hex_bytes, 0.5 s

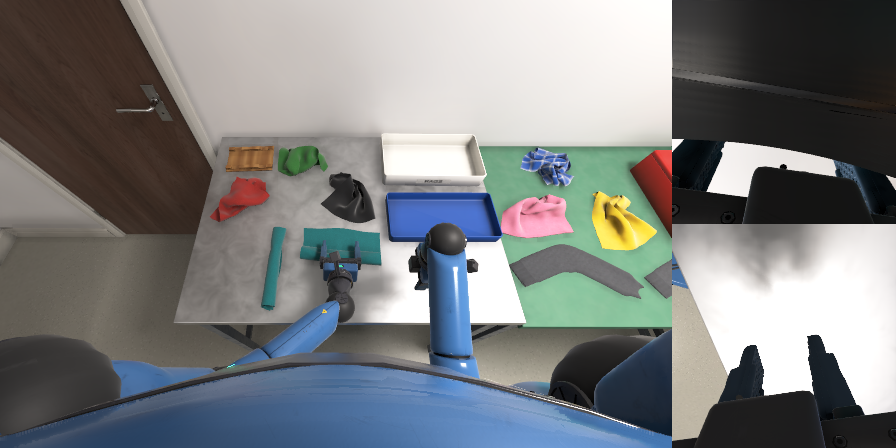R 225 773 275, 0 100 0, 2 0 100, 40. L 14 836 400, 2 37 93, -100 -1 3, 88. Base. Head 0 60. Camera 865, 0 87 50, 100 0 0

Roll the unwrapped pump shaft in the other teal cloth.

8008008008008008009507BD80191F800800800108800800800800800
